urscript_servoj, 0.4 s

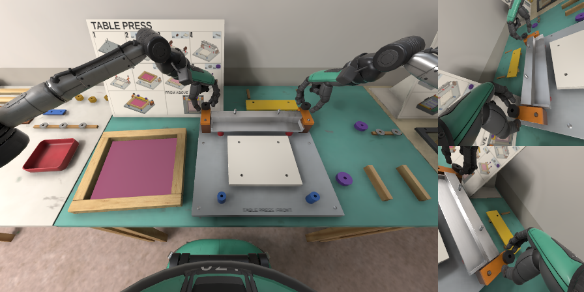R joints 71 70 -62 102 80 -57 2, 553 -286 93, -1 0 -100, 88 48 -1, 35, tips 15 22 124, 24 72 126, 6 72 125, -10 41 62, -21 39 58. L joints 80 38 -71 95 78 -62 -4, 554 45 92, 0 1 -100, -56 83 1, 35, tips 15 -21 124, 24 -72 125, 6 -72 125, -10 -41 63, -22 -39 56. Torso joints 223. Base. Head 0 46. Camera 143 0 442, 58 0 -82, 0 -100 0
servoj([1.2339, 1.2151, -1.0775, 1.7813, 1.4046, -0.9994, 0.0275]) # right
rq_move(162) # right
set_thumb([0.015, 0.022, 0.124]) # right
set_index([0.024, 0.072, 0.126]) # right
set_middle([0.006, 0.072, 0.125]) # right
set_ring([-0.010, 0.041, 0.062]) # right
set_little([-0.021, 0.039, 0.058]) # right
servoj([1.3964, 0.6708, -1.2413, 1.6527, 1.3630, -1.0772, -0.0643]) # left
rq_move(161) # left
set_thumb([0.015, -0.021, 0.124]) # left
set_index([0.024, -0.072, 0.125]) # left
set_middle([0.006, -0.072, 0.125]) # left
set_ring([-0.010, -0.041, 0.063]) # left
set_little([-0.022, -0.039, 0.056]) # left
set_torso([0.223])
set_base([0.000, 0.000, 0.0000])
set_head([0.0011, 0.8077])

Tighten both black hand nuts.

servoj([1.3036, 0.9901, -1.0384, 1.3323, 1.8838, -1.3808, -1.0923]) # right
set_index([0.024, 0.072, 0.125]) # right
set_middle([0.006, 0.073, 0.125]) # right
set_ring([-0.010, 0.041, 0.065]) # right
set_little([-0.021, 0.039, 0.059]) # right
servoj([1.4128, 0.5952, -1.3059, 1.8170, 0.7936, -1.3866, 1.0395]) # left
set_ring([-0.010, -0.040, 0.066]) # left
set_little([-0.022, -0.039, 0.059]) # left
set_base([0.000, 0.000, -0.0001])
